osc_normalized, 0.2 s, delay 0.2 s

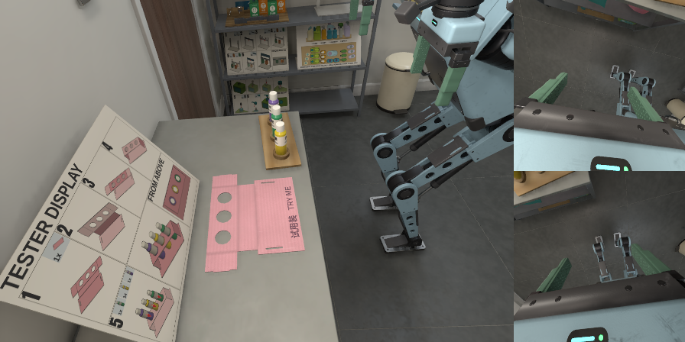R 361 56 277, 0 0 -100, 0 -100 0, 110. L 318 423 291, 0 0 -100, 0 -100 0, 110. Base. Camera 613 939 594, 6 -71 -70, -100 0 -9

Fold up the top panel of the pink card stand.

[0.000, 0.000, 0.000, 0.000, 0.000, 0.000, -1.00, 0.000, 0.000, 0.000, 0.000, 0.000, 0.000, -1.00, 0.053, 0.114, 0.000]
